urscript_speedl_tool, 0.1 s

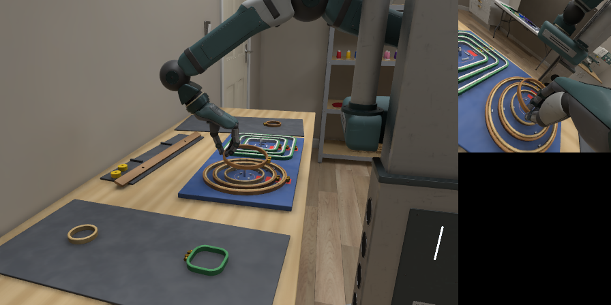R -11 311 884, 4 99 14, 97 -1 -24, 0, tips 15 38 125, 22 53 125, 5 53 125. Base. Camera 400, 0 34 94, 100 0 0

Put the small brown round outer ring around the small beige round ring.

speedl(in_tool([-0.016, -0.001, 0.089, 0.00, 0.03, 0.07]), a=5)
rq_move(255)
set_thumb([0.000, 0.000, 0.000])
set_index([0.000, 0.000, 0.000])
set_middle([0.000, 0.000, 0.000])
set_base([0.000, 0.000, 0.00])
